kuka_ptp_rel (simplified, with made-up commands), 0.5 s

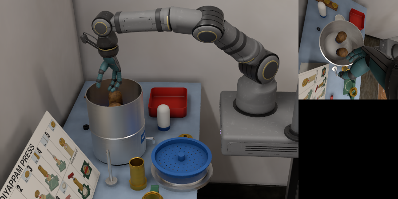R joints -38 42 -50 67 30 86 122, 557 87 1060, 34 45 -82, -53 -64 -57, 45, tips 13 11 104, 18 68 105, 3 68 105. Torso joints 582. Base. Camera 237 1311 1780, 12 -84 -53, -99 -11 -5

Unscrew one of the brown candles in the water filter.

PTP_REL {A1 0.47, A2 0.69, A3 -0.76, A4 -0.84, A5 -0.37, A6 0.41, A7 2.90}
SET_thumb({thumb_x -0.6, thumb_y 3.3, thumb_z 0.5})
SET_index({index_x -0.5, index_y 3.7, index_z 0.1})
SET_middle({middle_x 0.5, middle_y 3.5, middle_z 0.5})
